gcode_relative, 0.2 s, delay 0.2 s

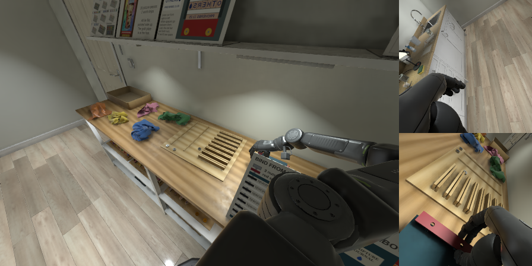R 184 -601 73, 5 -1 -100, 98 20 4, 17, tips 16 30 124, 23 63 126, 6 62 125, -10 43 56, -22 42 51. L 274 381 344, 0 0 -100, -87 -50 0, 96, tips 15 12 123, 21 -106 124, 4 -106 125, -13 -107 122, -28 -104 102. Base. Head -43 39. Camera 50 -59 622, 57 -53 -62, -68 -73 0

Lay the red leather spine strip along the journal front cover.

T1 G91 G1 X-0.6 Y-0.2 Z-2.0 A-0.1 B-0.2 C0.0 S2.8
